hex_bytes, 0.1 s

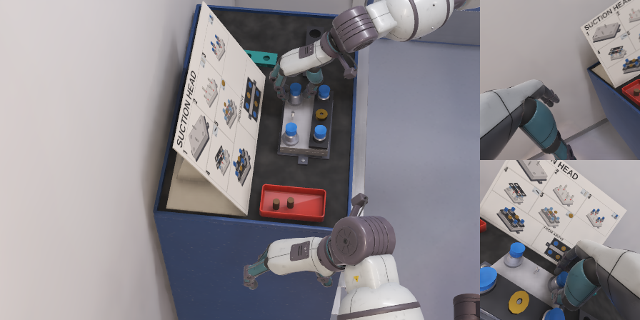R 116 1466 1156, -3 100 1, -99 -3 12, 32, tips 21 32 153, 34 85 155, 9 84 154. L 75 1349 602, 0 100 0, 100 0 -8, 119, tips 22 14 152, 30 -130 154, 6 -130 154. Base. Camera 2489, -1 84 55, 100 2 0

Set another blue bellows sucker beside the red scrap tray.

7FF80378F800800800B96800800800800800800800800800800800800800800800000800800800800800800800800800800800800
